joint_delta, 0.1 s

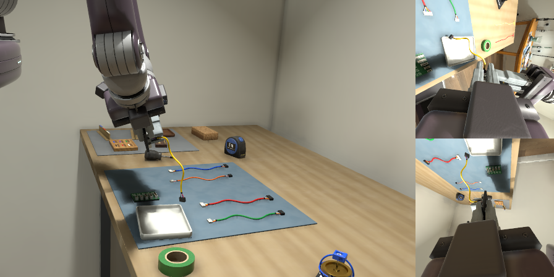R joints 8 23 49 98 90 44 -11, 415 -84 191, 22 67 -71, -95 -1 -31, 9. L joints -13 32 46 89 108 45 -93, 440 -53 178, 21 -74 -64, -15 -67 73, 11. Torso joints 825. Camera 377 -860 387, 20 95 -25, 98 -19 7

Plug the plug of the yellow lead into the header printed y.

R500494507495522503484491 L502505494495481501502489
